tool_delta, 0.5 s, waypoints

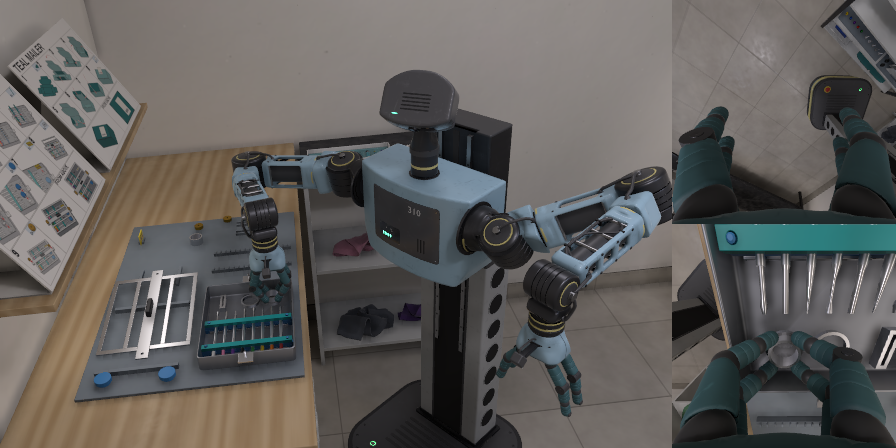R -216 945 1269, 0 100 0, -100 0 -9, 12, tips 19 -13 131, 19 15 131, -19 15 131, -19 -15 130. L 307 869 854, 0 100 0, -68 0 73, 112, tips 19 66 131, 19 -66 131, -19 -66 131, -19 66 131. Base. Camera 980, -3 51 86, 100 6 0

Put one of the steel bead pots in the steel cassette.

R500500500500500500511t500493500i500505500m500505500r500494500 L500500500 B500500500
